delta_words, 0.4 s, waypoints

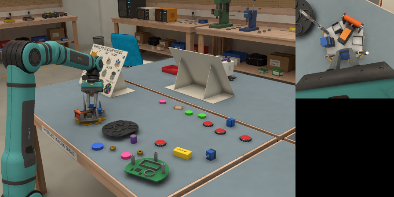R -320 609 1597, -5 87 -49, -99 0 11, 25. Base. Camera 670, -1 34 94, 100 4 0

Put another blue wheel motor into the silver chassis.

R up 2 tipaway 0 open 15 B500500500
